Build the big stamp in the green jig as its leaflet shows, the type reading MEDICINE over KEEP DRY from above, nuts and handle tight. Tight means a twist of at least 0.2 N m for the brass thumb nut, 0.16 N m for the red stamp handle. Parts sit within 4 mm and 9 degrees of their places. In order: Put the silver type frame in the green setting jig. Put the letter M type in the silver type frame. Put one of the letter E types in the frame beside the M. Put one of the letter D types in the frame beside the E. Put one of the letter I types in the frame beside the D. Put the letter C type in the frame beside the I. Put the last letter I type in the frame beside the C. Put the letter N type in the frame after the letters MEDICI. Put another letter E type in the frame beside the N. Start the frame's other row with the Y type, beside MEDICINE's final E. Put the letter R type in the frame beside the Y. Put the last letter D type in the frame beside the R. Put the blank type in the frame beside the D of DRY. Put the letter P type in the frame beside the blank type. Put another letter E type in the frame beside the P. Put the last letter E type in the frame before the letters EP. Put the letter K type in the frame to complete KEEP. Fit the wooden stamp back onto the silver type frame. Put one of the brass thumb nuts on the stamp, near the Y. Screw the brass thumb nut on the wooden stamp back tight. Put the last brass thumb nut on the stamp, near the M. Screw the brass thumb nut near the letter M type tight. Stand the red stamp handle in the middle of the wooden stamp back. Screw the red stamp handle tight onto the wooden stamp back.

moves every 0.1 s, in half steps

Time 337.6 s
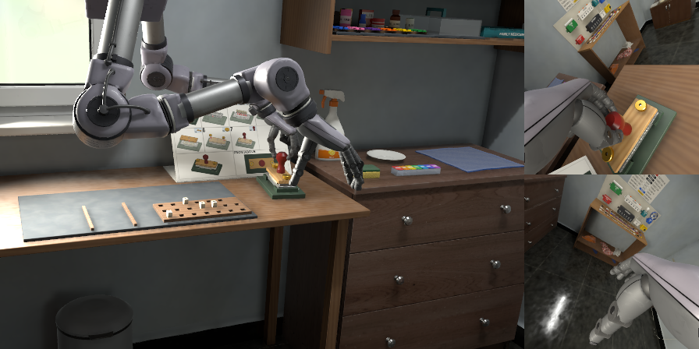C517 R535585530500600500599500514096t515488623i526605624m505606625r484606622l460602603e434555506 L524623719499600501401499516030t515476624i522431625m505430625r488458556l472460551e427558696

L499502506497612499500
L501500504498614501500
L501500504498614501500
L501500504498616501500
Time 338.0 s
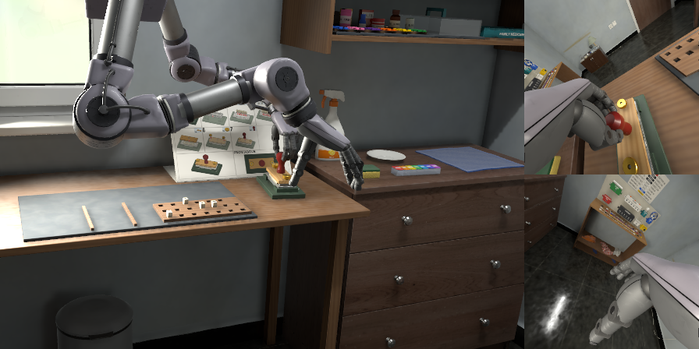C517 R535585530500600500599500514096t515488623i526605624m505606625r484606622l460602603e434555506 L524623719500600502447499585030t515476624i522430625m505430625r488458556l472460551e446552704

L502500503498610501500
L502500503499598503500
L502500503499586503500
L503500501499562503500
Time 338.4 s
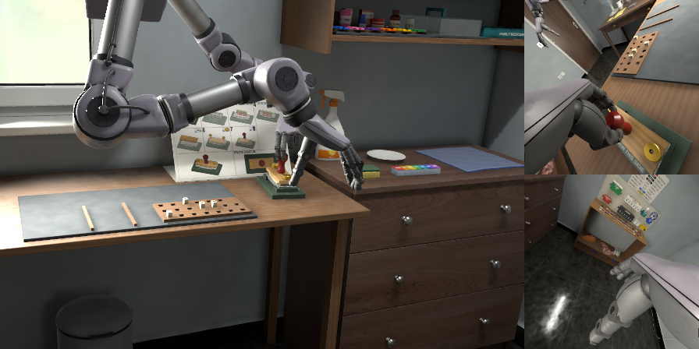C517 R535585530500600500599500514096t515488623i526605624m505606625r484606622l460602603e434555507 L524623720501600500524500597030t515475624i523430625m505430625r488458556l472460551e475542699

L502498499499530503500t500480494r500499499l500499500
L499500498
hold
hold
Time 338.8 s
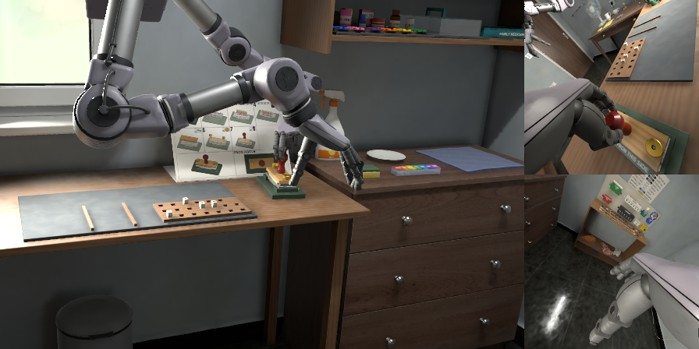C517 R535585530500600500599500514096t515488623i526605624m505606625r484606622l460602603e434555506 L524623720500600500531500595030t515475624i523430625m505430625r488457555l472460551e481538697

L502500499500498500500t500490498i500505499m500505499
L502500499500494500500t501500500i500499500m500500501
L502500499500482500500t500501500m500499500
L502500499500464500500i500499500
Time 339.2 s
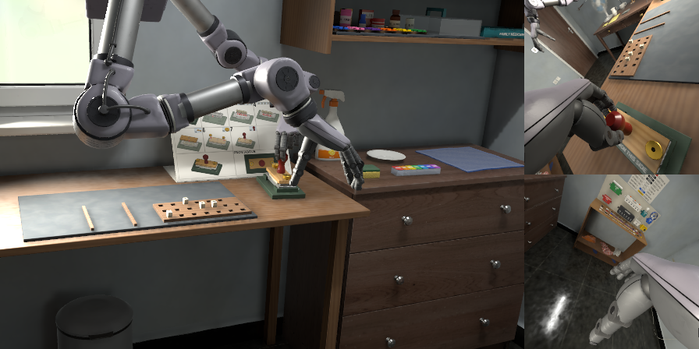C517 R535585530500600500599500514096t515488623i526605624m505606625r484606622l460602603e434555506 L525623719500600500521500598034t515478624i523428625m505428626r488457555l472460551e479540698

L500502500500436500500t499500500m500499499
L498502501500406500500t500501500i500499500m500498500
L496500501500390500500i500499500
L499500498499388498500m500499500
